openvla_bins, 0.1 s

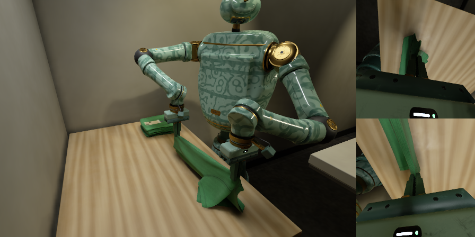R -6 74 927, 0 92 40, -90 17 -39, 3. L 182 183 608, -1 92 39, -90 16 -40, 4. Base. Camera 560, 0 -92 -40

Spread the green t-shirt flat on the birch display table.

130 125 128 128 128 128 0 132 124 128 128 128 128 0 128 128 128
